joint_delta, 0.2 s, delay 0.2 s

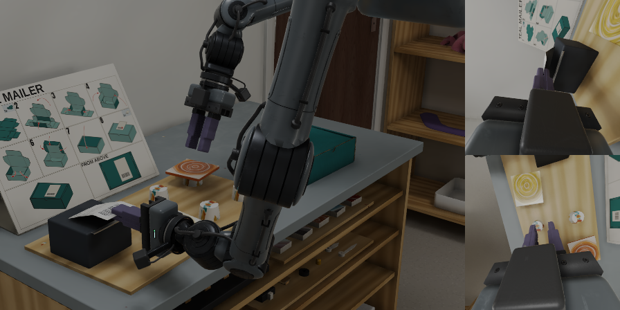R joints 62 17 -88 73 -56 -7 47, 495 28 1011, 0 42 -91, 100 0 0, 24. L joints -1 27 -57 67 62 12 -42, 465 281 954, 100 4 0, 0 0 -100, 0. Torso joints 738. Base. Camera -464 1110 1548, 58 -73 -36, -78 -63 1

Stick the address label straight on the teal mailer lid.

R500501500501500500500500 L493571477636510433454499 B500500500
